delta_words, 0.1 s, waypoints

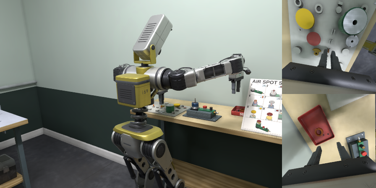R 594 383 1514, 0 100 0, -73 0 -69, 50. L 124 489 1717, 0 100 0, -63 0 -78, 12. Base. Camera 536, -1 23 97, 100 6 0

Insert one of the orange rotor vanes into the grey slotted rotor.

R tipaway 0 L right 1 down 18 cw 1 B500500500
